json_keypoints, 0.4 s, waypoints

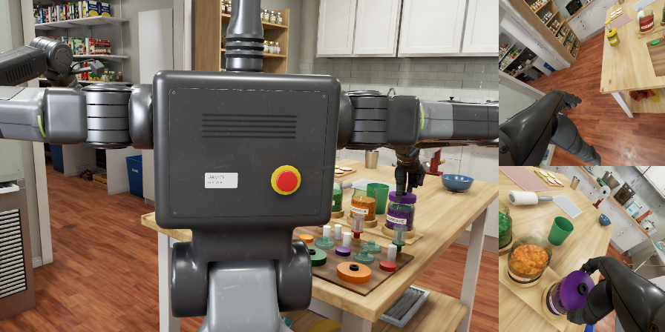R 437 -561 133, 0 0 -100, 74 -67 0, 73, tips 14 3 124, 24 90 125, 6 91 125, -10 43 56, -22 42 51. L 408 363 321, 0 0 -100, -97 25 0, 96, tips 15 12 123, 21 -106 124, 4 -106 125, -13 -107 122, -28 -104 102. Base. Camera -704 87 480, 97 -14 -21, -14 -99 3
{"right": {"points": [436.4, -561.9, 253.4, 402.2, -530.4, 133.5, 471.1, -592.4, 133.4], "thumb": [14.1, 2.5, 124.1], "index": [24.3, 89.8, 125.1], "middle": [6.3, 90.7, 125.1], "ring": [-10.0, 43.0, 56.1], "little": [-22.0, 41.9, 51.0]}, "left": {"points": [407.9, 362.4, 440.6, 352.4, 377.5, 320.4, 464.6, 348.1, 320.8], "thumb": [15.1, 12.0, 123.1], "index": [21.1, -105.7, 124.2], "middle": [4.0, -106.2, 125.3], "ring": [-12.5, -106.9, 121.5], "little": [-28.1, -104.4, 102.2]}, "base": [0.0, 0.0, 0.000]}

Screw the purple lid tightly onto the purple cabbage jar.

{"right": {"points": [436.3, -563.2, 249.9, 435.3, -524.6, 129.8, 439.1, -602.4, 130.0], "thumb": [18.0, 36.4, 121.1], "index": [22.1, 71.1, 124.4], "middle": [6.0, 74.8, 123.3], "ring": [-10.1, 43.2, 56.1], "little": [-21.7, 41.9, 50.9]}, "left": {"points": [408.8, 362.9, 440.3, 353.0, 377.9, 320.1, 465.2, 348.5, 320.4]}}
